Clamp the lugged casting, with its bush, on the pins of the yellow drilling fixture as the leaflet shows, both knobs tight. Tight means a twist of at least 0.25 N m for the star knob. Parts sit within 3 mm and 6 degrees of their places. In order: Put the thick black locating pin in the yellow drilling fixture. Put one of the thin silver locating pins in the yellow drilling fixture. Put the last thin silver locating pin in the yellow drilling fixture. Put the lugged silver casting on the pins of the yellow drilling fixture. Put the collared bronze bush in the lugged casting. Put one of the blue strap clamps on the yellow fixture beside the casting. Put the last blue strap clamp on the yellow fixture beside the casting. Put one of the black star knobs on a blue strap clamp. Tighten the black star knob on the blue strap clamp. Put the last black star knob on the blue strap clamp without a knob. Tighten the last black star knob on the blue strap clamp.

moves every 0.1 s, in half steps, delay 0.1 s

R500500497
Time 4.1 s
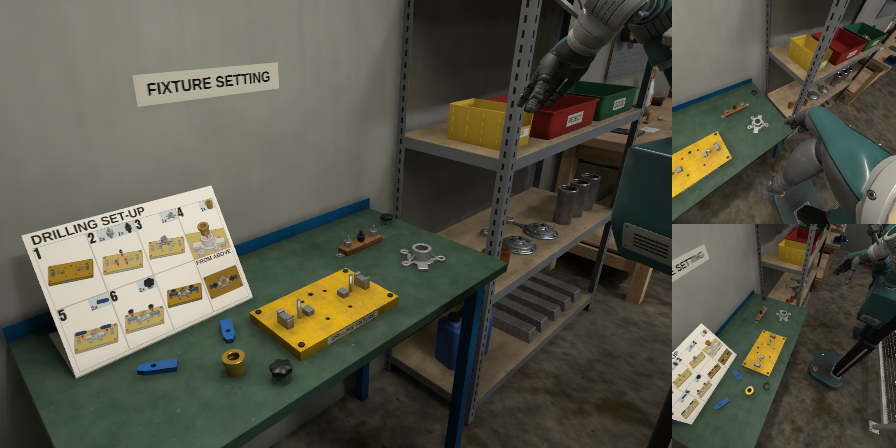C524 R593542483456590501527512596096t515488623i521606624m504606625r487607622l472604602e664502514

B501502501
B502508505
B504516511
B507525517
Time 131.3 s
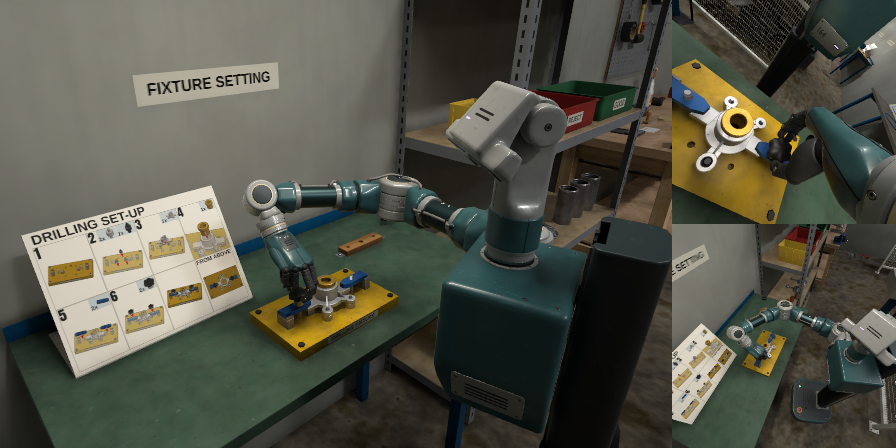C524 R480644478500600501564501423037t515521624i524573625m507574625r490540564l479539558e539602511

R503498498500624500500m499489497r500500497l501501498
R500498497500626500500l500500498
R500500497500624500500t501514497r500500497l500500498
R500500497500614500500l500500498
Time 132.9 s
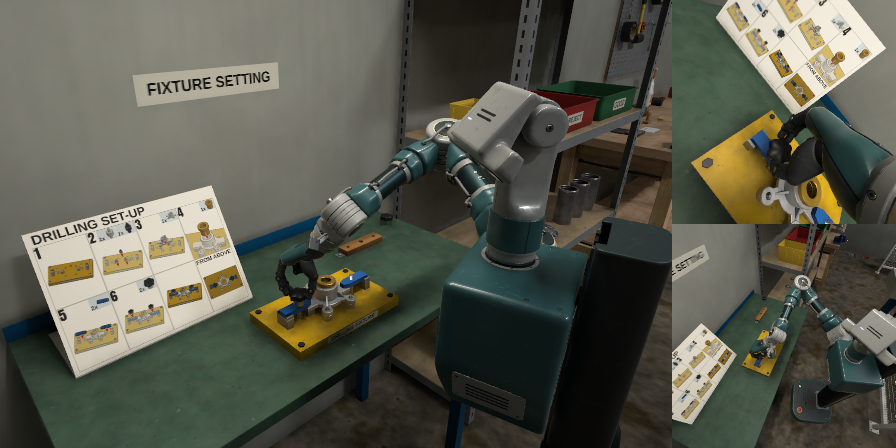C524 R480644477500600499415501553037t515520624i523572625m506573625r490543556l478542551e561571515

R498500497499624498500e394486441
R498502497499620498500t502514497m500493498
R498500494500582497500t501506499i500499500m500497499
R498500494500530497500t501500500i500501500m500501500
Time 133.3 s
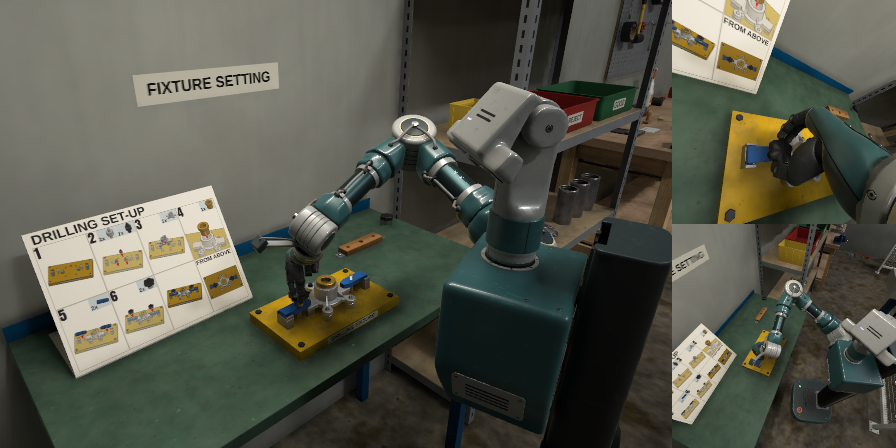C524 R480644477499600499485501599037t513520624i524571625m507573625r490543556l478542551e541568504

R501500494500468500500t502498500i500501500
R501500494498418501500t502498500i500502500m500501500e555500534
R505500496499390498500t501498500i500503500m500502500
R505500496499382498500t500496500i500505500m500505500e600512555
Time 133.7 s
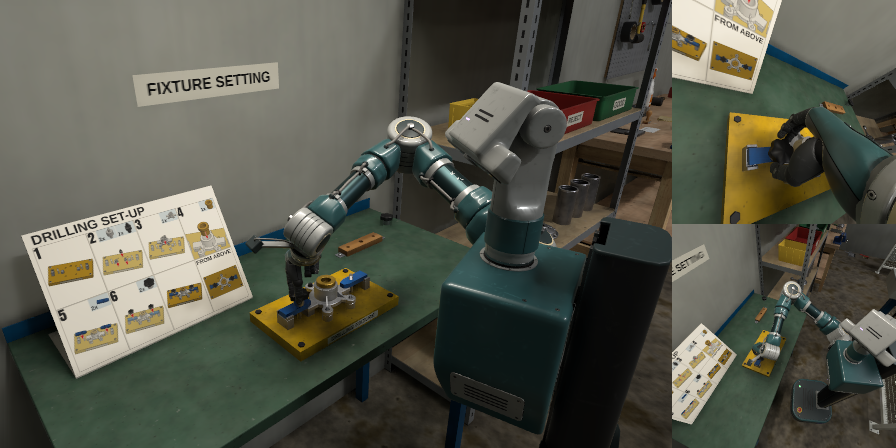C524 R479644477500600500472500596040t514518624i524573625m507574626r490543556l478542551e543568506

R505500496500382500500t500493500i500508500m500508500r500499502l500500503
R502498496498384501500t500495500m500506499r500498506l500499504e605528544
R502498496498396501500t501497500r500498504l501498506e589518529
R502498499500410503500r500498506l501498503
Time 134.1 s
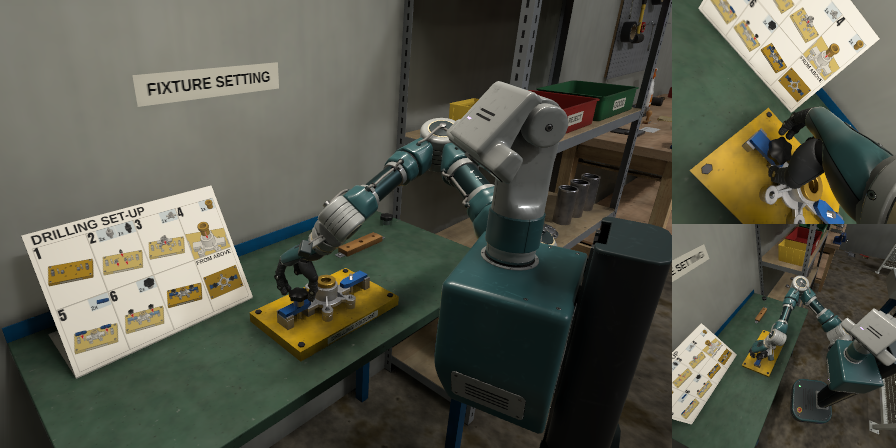C524 R480645476502600500410502543054t514512624i524580625m507582625r490542558l478542553e563571516

R500498497500418503500r500499505l500499502e547512513
R500498500498424501500l500500502
R499496498498428501500
R500498497498430501500r500500501e511562519
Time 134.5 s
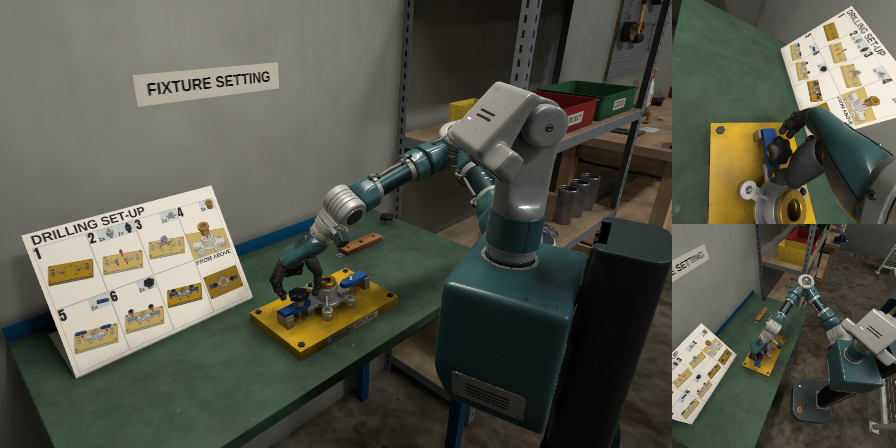C524 R481645477501600501401502484055t515512624i524581625m507582625r490540565l478540557e573573519

R500498497498428501500r500500501l500500501e501588522
R502500499498420501500e482602516
R502500499498410501500t500501500i500499500l501499501e462588506
R502500499500400500500t500505500i500495500m500496500l501499501
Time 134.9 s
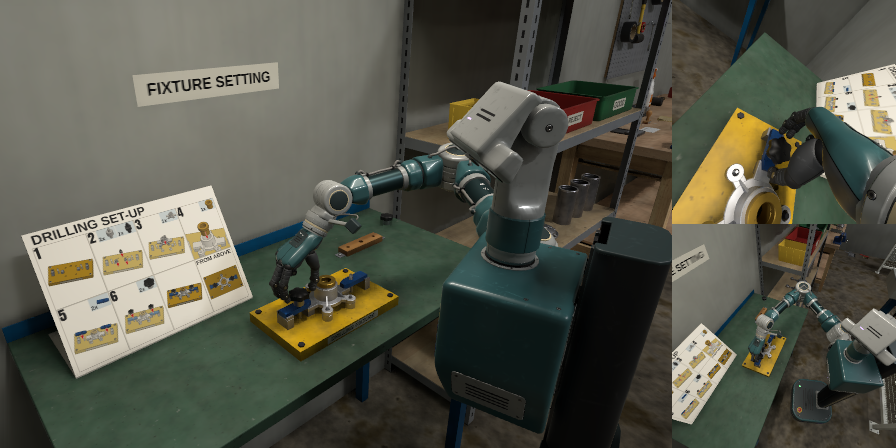C524 R481644477501600501423501436055t515512624i524581625m507582625r490540566l478540559e572589522

R499498498500390500500
R499498498501382502500t500505500i500495500m500496500
R499500498501380502500t500504500i500495500m500496500e397508464
R500500497500410500500t500504500i500495500m500496500
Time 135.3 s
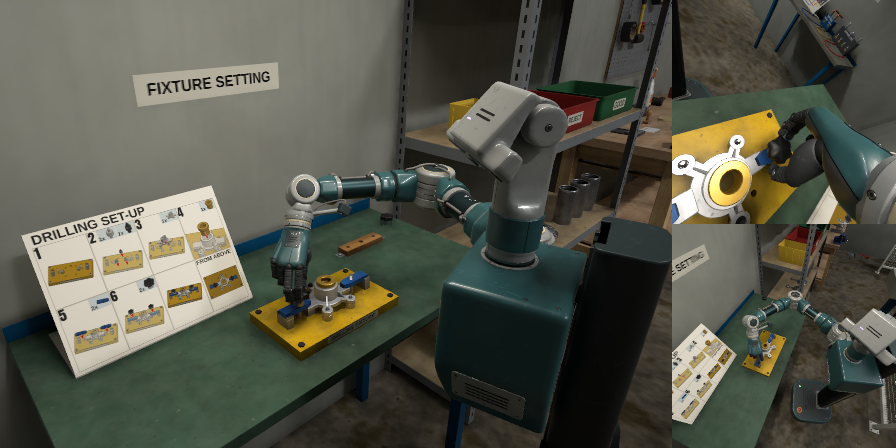C524 R481644478500600500490500401046t515516624i524577625m507579625r490540566l479539560e557598520

R500498497502456499500i500496500m500496500
Rt500504500i500501500m500496500
Rt500499500m500496500
Rt500502500i499498500m500499500
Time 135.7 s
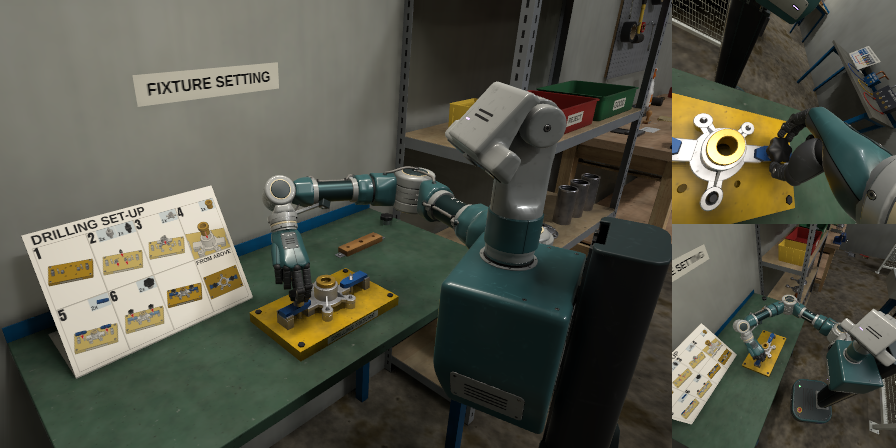C524 R480644477500600500531500405040t515519624i524574625m507575625r490540566l479539560e547598516

R500500497502526499500t501512498i499492499m499494499r500500498l500500498
R500500497502566499500t502525494i499486498m499489497r500500497e554496522
R502500499500594500500t503533490i498483496m499485495l501500497
R500500497500602500500t503528491i498485496m500487495r500500497
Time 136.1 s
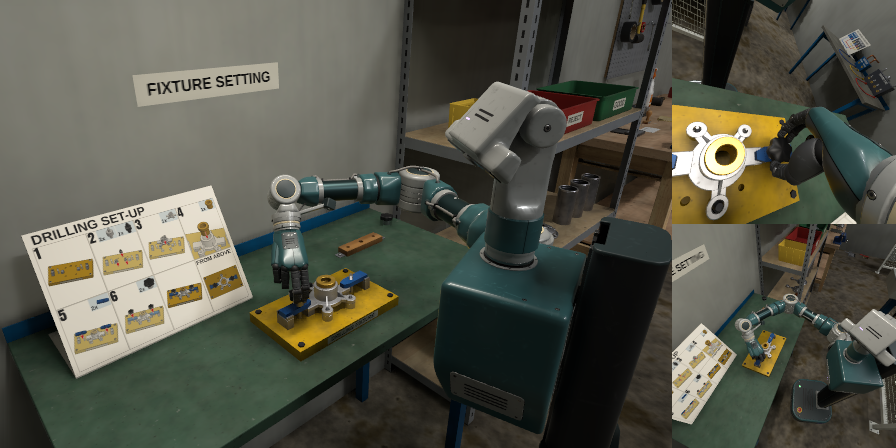C524 R480644477501600501510501400037t515521624i524573625m506573625r490540565l479539558e552598518

R500500497500604500500t504530490i498483496m500484495r500500497l501501497e580484521
R499500496501604502500
R499500496501598502500m499485495r500500497l500500498
R500500497500588500500l500500498
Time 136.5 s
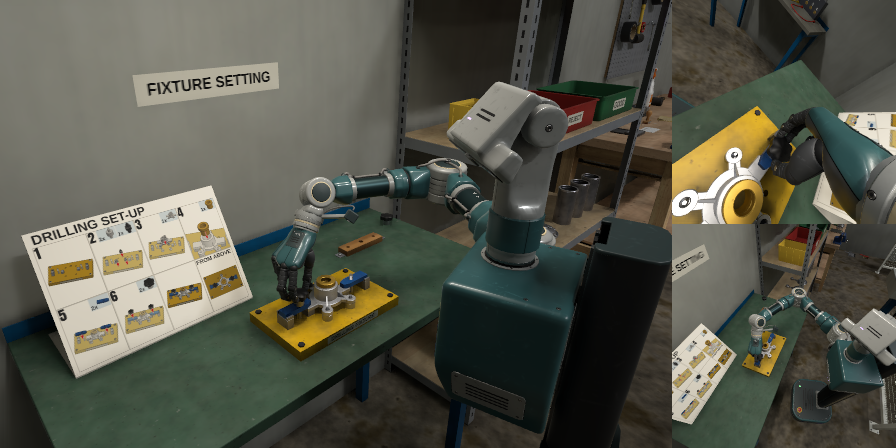C524 R481644477501600501440501420035t514522624i524572625m507573625r490540561l479540555e569595522

R499500496500584500500r500501497l500500498
R499500496500582500500
R499500496500582500500t504527491i498485496m500487495r500501498l500501498
R498500497500586500500t504531490i497484496m500485495r500501498
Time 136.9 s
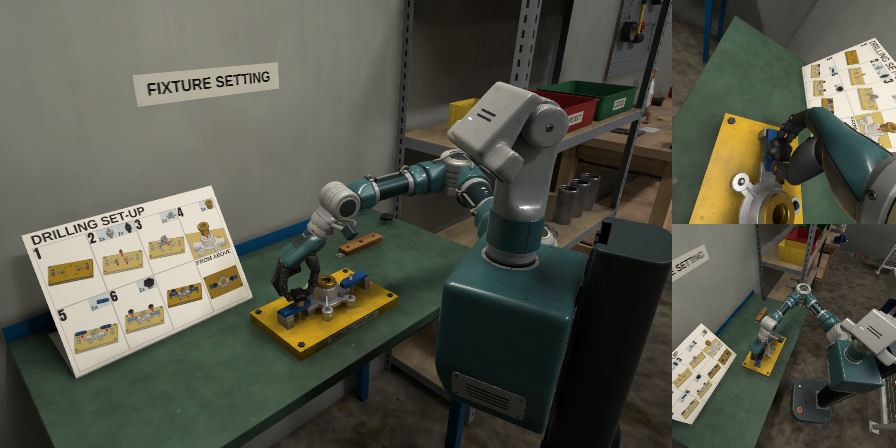C524 R481644477501600500405501470035t514522624i524572625m506573625r490541558l479540553e575590523

R498502497500590500500t504527492i498486496m500487496
R498500497500586500500t504531490i498484496m499486496r499501499l500501499
R498500497502576499500r499501499
R498500497502568499500t505531490
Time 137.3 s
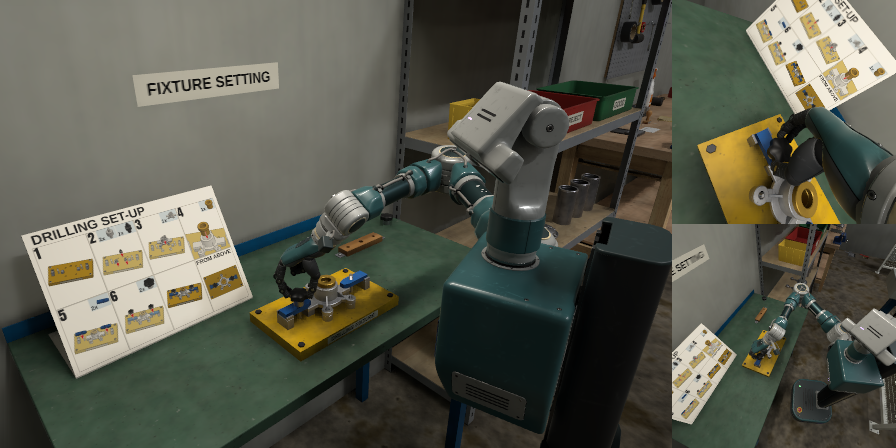C524 R480644476500600499405501531035t514522624i524571625m506573625r490542556l478541551e568587521

R498500497502564499500m500485495r500501499e443484483
R498500497499562498500
R499500498499562498500t508531490i497485496r500501500
R499502498500564497500
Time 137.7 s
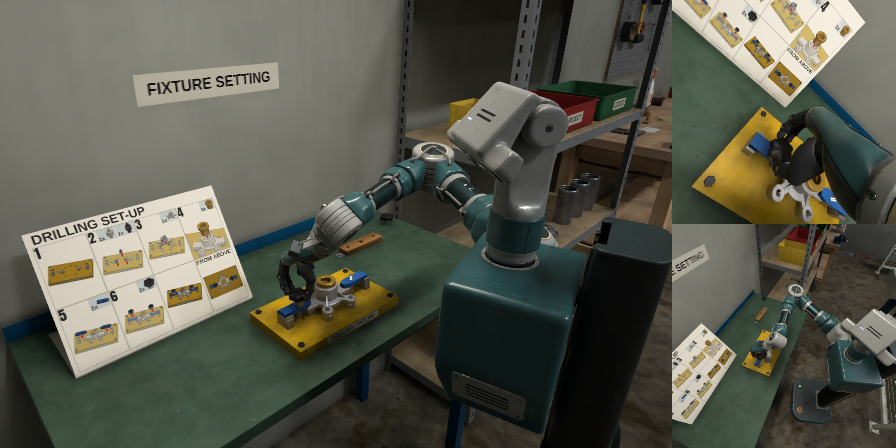C524 R480644476500600499429501570035t511522624i525571625m507573625r490543556l478542551e556585518

R499500498500564497500t511531490
R499500498500564497500e445486469
R500500497502564499500t515531490e450458462
R502500499502552499500e460452462
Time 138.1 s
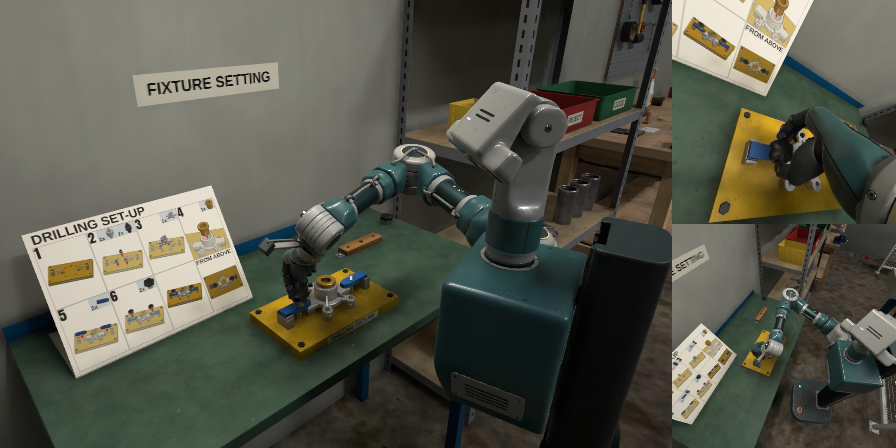C524 R479644476500600499466501594034t508522623i524569625m507574625r490543556l478542551e544584512

R503500498500530500500t517531489i497487496m498483494
hold
Rt519531489
hold
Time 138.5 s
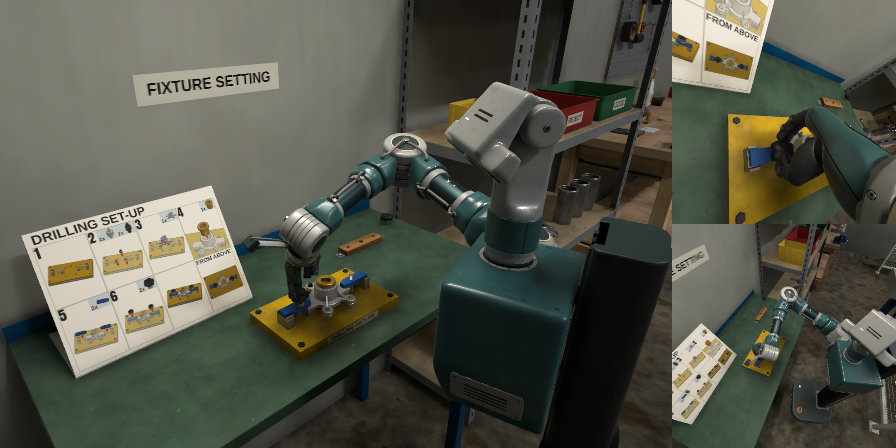C524 R479644477499600500488500599034t508523623i524569625m508575625r490543556l478542551e539577508

Rt511518496i498493498m498490497e498494497
R503500498499504498500t500502500i500499500m500499500
Rt499499500i500501500m500501500e499488496
Rt499499500i500501500m500501500
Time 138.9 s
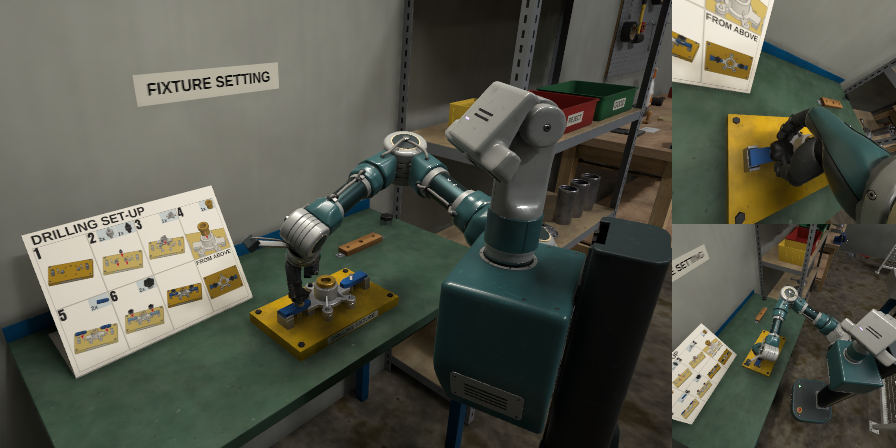C524 R479644477499600500488500599035t509522623i525570625m508575625r490543556l478542551e539576507

Rt500499500i499502500m500502500
Rt499498500i499502500m500502500
Rt502491500i499508500m500507500r500499502l500499501
Rt505488500i499513500m499510500r500498506l501498505
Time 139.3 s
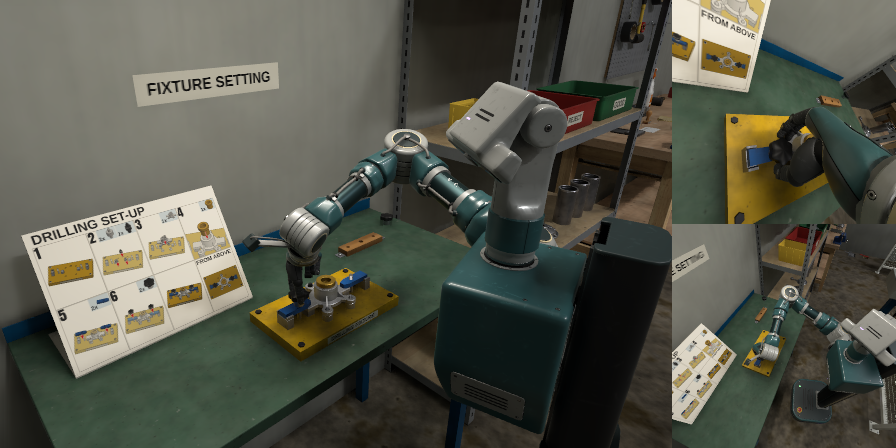C524 R479644477500600499489501599041t508519624i525573625m508577625r490543556l478542551e539575507

R500498497t506492500m499507500r500499504l500499504
Ri500505500m499502500r500497504l500500505
Rm499498500r500498504l500499504
Rt501500501i500499500l501499504
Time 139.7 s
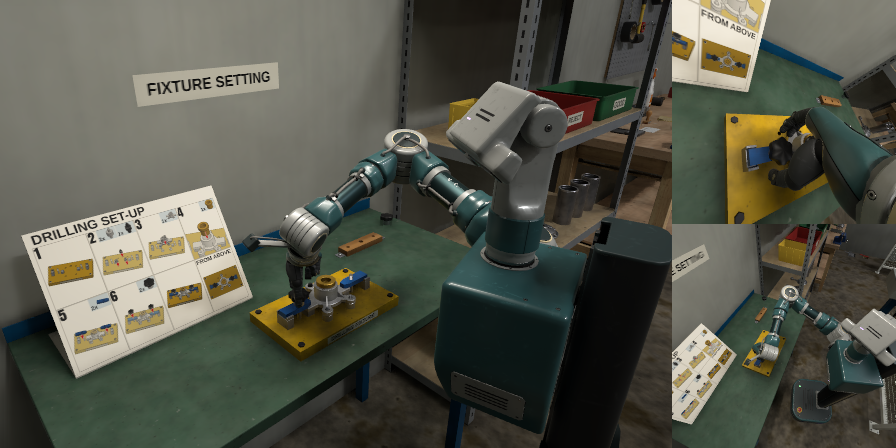C524 R479644477500600499489501599061t513509624i524585625m507586625r490541561l478540555e539575507

hold
Rr500500502e500492497
R500494497r500501501l500500501
R502486496r500501501
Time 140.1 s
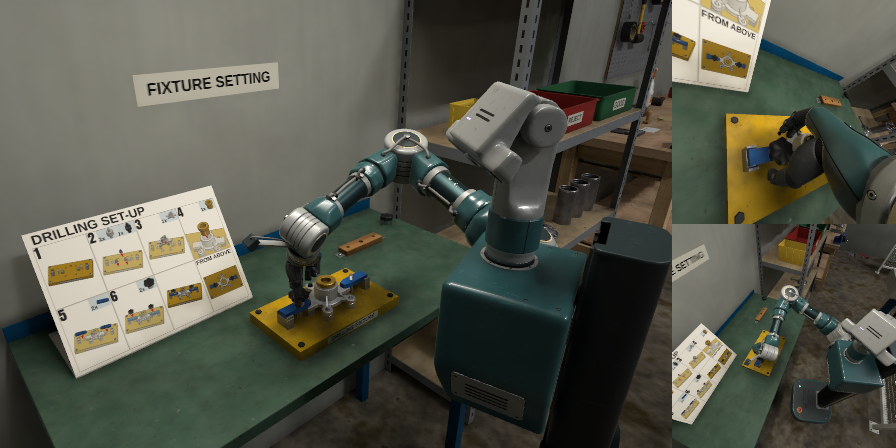C524 R479644477500600499489501599060t514509625i524584625m506584625r490539565l479539559e539574507

R505472504t501500500r500501501
R510458520e529478509
R520454545e551476519
R535464574
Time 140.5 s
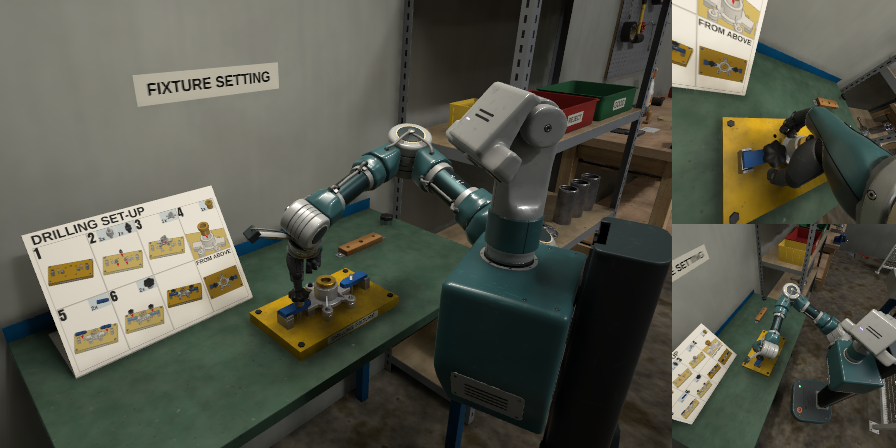C524 R480640478500600499489501599060t515509625i524584625m506584625r490540566l478539560e542571507

R548476599500498500500
R553488612
R553494615e607520538
R551498614e603522528
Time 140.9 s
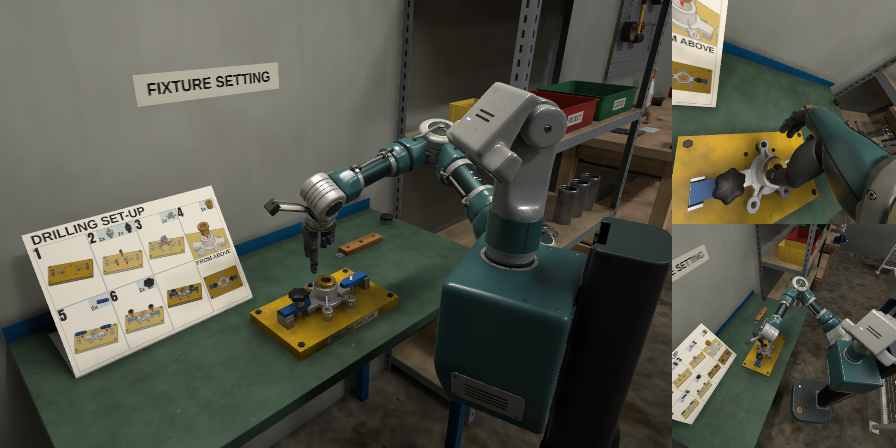C524 R489634498500600499488501599060t515509625i524584625m506584625r490540566l478539560e562572516

R551500614503498500500
R554502614
R554504614
R553506615
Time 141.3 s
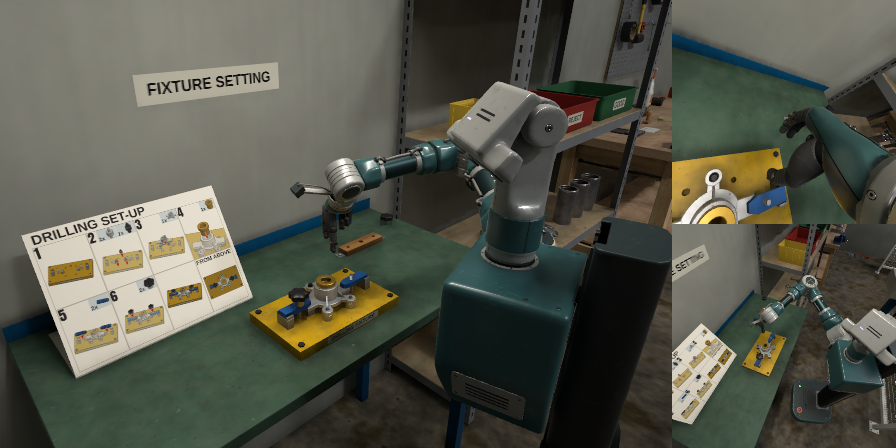C524 R500634522500600499487501599060t515509625i524584625m506584625r490540566l478539560e583578521

R553510615500498500500
R554510614
R554508614e554526495
R554508614503500500500e541520495
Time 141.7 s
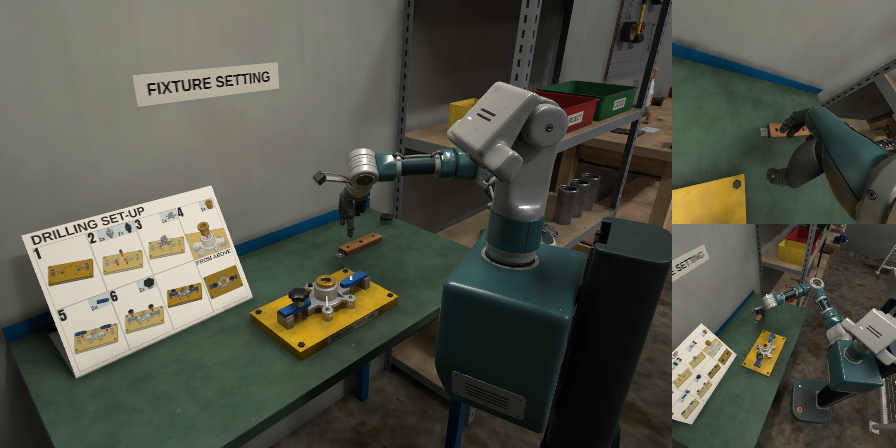C524 R512636547500600498486502599060t515509625i524584625m506584625r490540566l478539560e598586521

R551510614503498500500e535516494
R553512612e526516495
R553512612e513510498
R551514614
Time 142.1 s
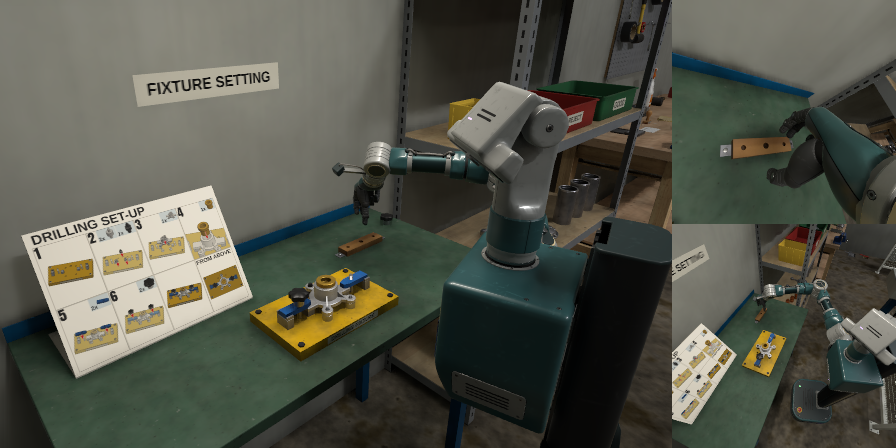C524 R523639572501600498485502599060t515509625i524584625m506584625r490540566l478539560e605589520

R551516614502498503500
R550520612
R549522610
R544526604503500500500
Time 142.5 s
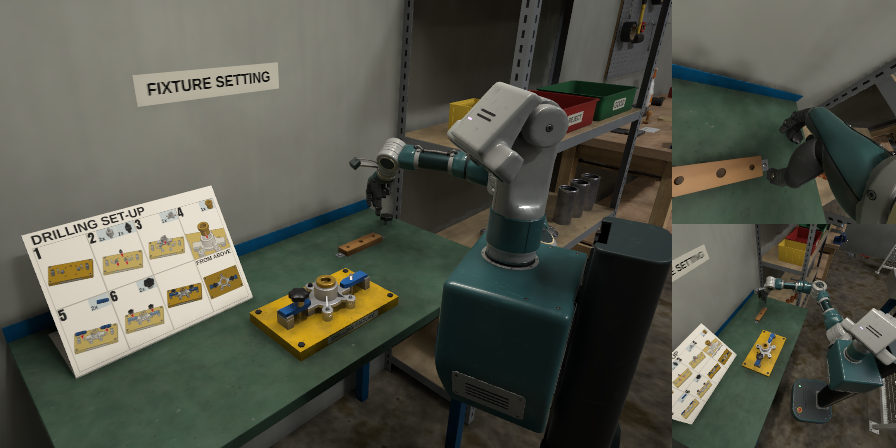C524 R535643596500600498484502599060t515509625i524584625m506584625r490540566l478539560e604591521

R540530592e438506511
R531534572
R518530549
R509528523
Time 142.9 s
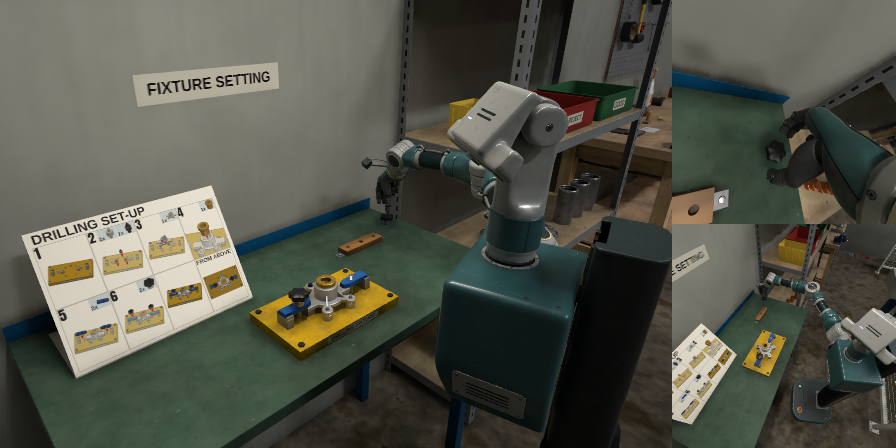C524 R544650616500600498484502599060t515509625i524584625m506584625r490540566l478539560e593593523

R502518506
hold
R499500496
hold
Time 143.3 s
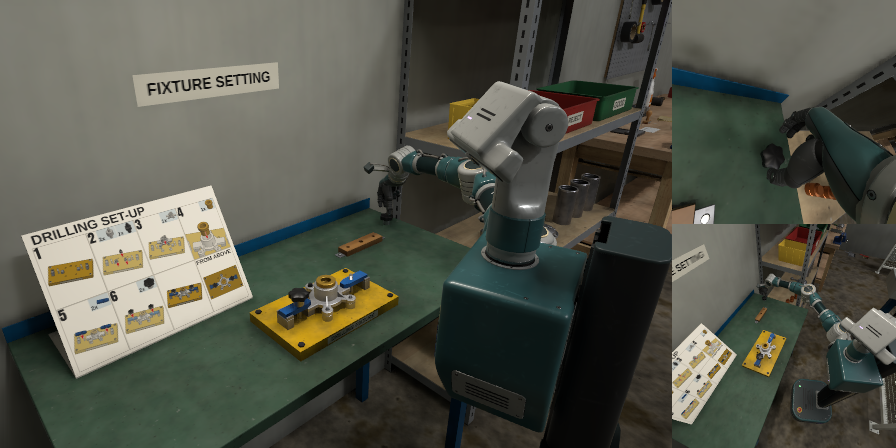C524 R545654620500600499484501599060t515509625i524584625m506584625r490540566l478539560e589595523

hold
hold
hold
R500496493
R501494492
